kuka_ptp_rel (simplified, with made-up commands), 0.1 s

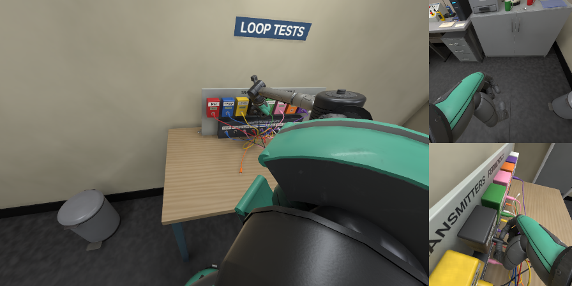R joints 98 93 -105 67 -124 71 -51, 343 -813 172, 41 -23 -88, -69 -72 -13, 2, tips 19 34 107, 19 56 108, 7 44 65, -10 42 58, -22 41 52. L joints 55 99 -64 129 51 -68 128, 423 416 176, 37 -26 -89, -25 -95 18, 10, tips 18 -29 106, 18 -65 108, 6 -44 74, -10 -41 66, -22 -39 60. Torso joints 293. Base. Head -52 37. Camera 87 -68 559, 45 -63 -64, -78 -62 6

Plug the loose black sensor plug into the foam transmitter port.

R: PTP_REL {A1 -0.02, A2 -0.07, A3 -0.03, A4 -0.09, A5 0.04, A6 -0.03, A7 -0.01}
R: GRIP(3.4)
R: SET_thumb({thumb_x -0.1, thumb_y -1.6, thumb_z 0.0})
R: SET_index({index_x -0.2, index_y 1.5, index_z 0.1})
L: PTP_REL {A1 0.00, A2 2.00, A3 -0.39, A4 -0.36, A5 2.59, A6 3.66, A7 -3.83}
L: GRIP(10.1)
